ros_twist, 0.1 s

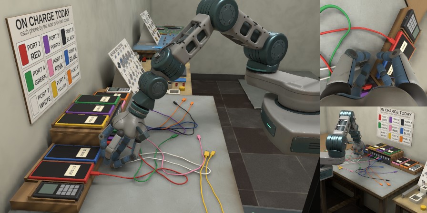R 661 209 37, 46 29 -84, 88 -29 38, 31, tips 0 -25 158, 25 0 158, 0 25 157, -25 0 158. Base. Camera 433 862 530, 11 -90 -42, -99 -12 0

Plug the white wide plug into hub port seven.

twist: {linear: {x: 0.002, y: 0.001, z: -0.026}, angular: {x: -0.01, y: 0.03, z: 0.01}}
gripper: {position: 0.030}
thumb: {thumb_x: 0.000, thumb_y: 0.000, thumb_z: 0.000}
index: {index_x: 0.000, index_y: 0.000, index_z: 0.000}
middle: {middle_x: 0.000, middle_y: 0.000, middle_z: 0.000}
ring: {ring_x: 0.000, ring_y: 0.000, ring_z: 0.000}
cmd_vel: {linear: {x: 0.000, y: 0.000}, angular: {z: 0.00}}
